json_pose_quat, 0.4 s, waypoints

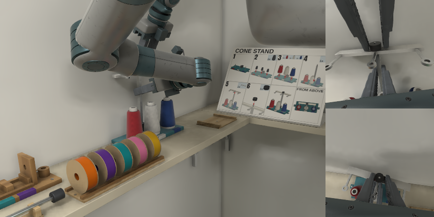R 693 -67 240, 48 11 -87, 21 -98 -1, 31. L 698 -63 156, 93 19 -31, 20 -98 -1, 11. Base. Camera -198 538 365, 76 -60 -25, -62 -78 -4
{"right": {"position": [0.693, -0.067, 0.240], "rotation": [0.029, -0.961, -0.099, -0.255], "gripper": 0.031}, "left": {"position": [0.698, -0.063, 0.156], "rotation": [0.062, -0.806, -0.078, -0.583], "gripper": 0.011}, "base": [0.000, 0.000, 0.000]}

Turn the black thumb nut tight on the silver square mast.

{"right": {"position": [0.686, -0.059, 0.240], "rotation": [0.027, -0.962, -0.098, -0.255]}, "left": {"position": [0.698, -0.062, 0.156], "rotation": [0.059, -0.805, -0.083, -0.585], "gripper": 0.000}}
